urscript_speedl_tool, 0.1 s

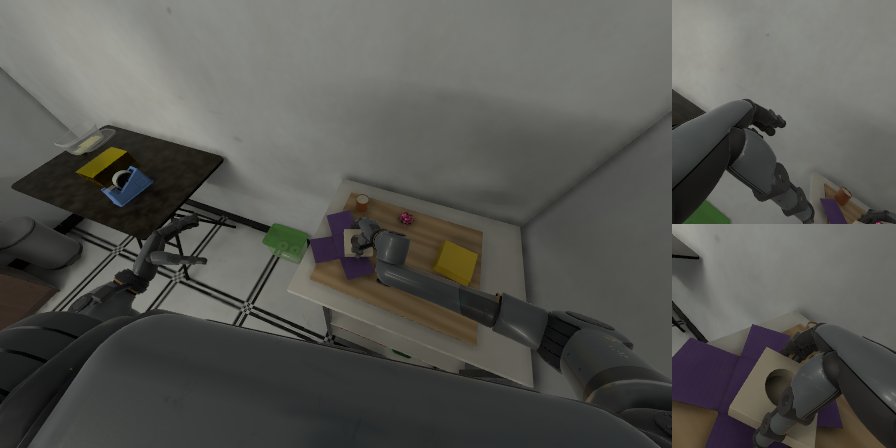R 72 673 376, -28 96 7, -3 -8 100, 92, tips 17 -15 121, 28 94 125, 6 93 125, -17 93 121. L -351 494 276, 85 29 43, 38 23 -90, 96, tips 17 13 122, 29 -106 123, 6 -107 125, -18 -107 121. Base. Camera 1599, 0 84 55, 100 0 0

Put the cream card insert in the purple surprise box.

speedl(in_tool([0.064, 0.075, 0.030, 0.17, 0.08, -0.57]), a=5) # right
rq_move(52) # right
set_thumb([0.000, 0.000, 0.000]) # right
set_index([0.000, 0.000, 0.000]) # right
set_middle([0.000, 0.000, 0.000]) # right
set_ring([0.000, 0.000, 0.000]) # right
speedl(in_tool([0.000, 0.000, 0.000, 0.00, 0.00, 0.00]), a=5) # left
rq_move(0) # left
set_thumb([0.000, 0.000, 0.000]) # left
set_index([0.000, 0.000, 0.000]) # left
set_middle([0.000, 0.000, 0.000]) # left
set_ring([0.000, 0.000, 0.000]) # left
set_base([0.000, 0.000, 0.00])
